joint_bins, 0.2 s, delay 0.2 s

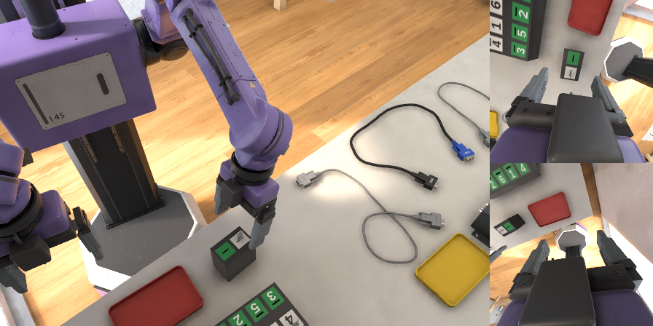R joints 143 -6 22 54 26 -109 56, 580 -91 249, 0 0 -100, 0 -100 0, 94. L joints 149 -5 -3 83 44 -74 -65, 577 185 138, 7 -25 -97, -97 -25 0, 85. Torso joints 655. Camera 916 47 749, -58 27 -77, 45 89 -3

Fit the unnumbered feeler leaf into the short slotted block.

128 128 128 128 128 128 128 255 129 126 126 126 132 124 129 254 128
